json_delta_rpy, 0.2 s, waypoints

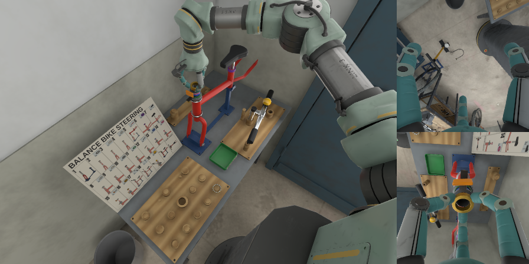R 589 -403 380, 0 0 -100, 86 -52 0, 30, tips 0 -23 146, 20 12 146, -21 12 145. L 408 349 594, 0 0 -100, 0 -100 0, 142, tips 0 82 147, 71 -41 147, -71 -41 147. Base. Camera 246 47 897, 34 -45 -82, -82 -57 -3

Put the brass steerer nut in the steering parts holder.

{"right": {"position": {"x": -0.5, "y": -0.2, "z": 12.6}, "grip": 0.11, "thumb": {"thumb_x": 0.0, "thumb_y": 21.1, "thumb_z": -10.4}, "index": {"index_x": -27.2, "index_y": -15.9, "index_z": -16.9}, "middle": {"middle_x": 27.2, "middle_y": -15.8, "middle_z": -16.7}}, "left": {"position": {"x": -0.2, "y": 0.1, "z": 0.0}}, "base": {"forward": -0.1, "left": -0.1, "turn_left": 0.0}}
